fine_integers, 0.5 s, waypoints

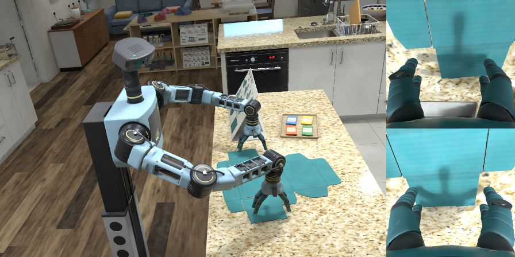R 565 -140 954, -4 -1 -100, 99 11 -4, 112, tips 19 -66 131, 19 66 131, -19 66 131, -19 -66 131. L 516 331 953, -4 0 -100, -99 -10 4, 112, tips 19 66 131, 19 -66 131, -19 -66 131, -19 66 131. Base. Camera 450 -1351 1969, -12 88 -46, 99 8 -10
56496,-13983,95360,-20775,-23169,517,11170,1859,-6601,13109,1857,6604,13108,-1857,6605,13107,-1857,-6594,13112,51574,33142,95266,23162,-20853,-409,11170,1853,6623,13081,1857,-6607,13106,-1857,-6608,13106,-1857,6599,13110,0,0,0

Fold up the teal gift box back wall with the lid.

56819,-14046,94626,-20124,-23811,510,11170,1859,-6583,13117,1857,6567,13123,-1857,6567,13123,-1857,-6567,13123,48773,32808,94462,23692,-20057,-505,11170,1847,6663,13091,1857,-6610,13103,-1857,-6609,13103,-1857,6613,13102,6,-2,1
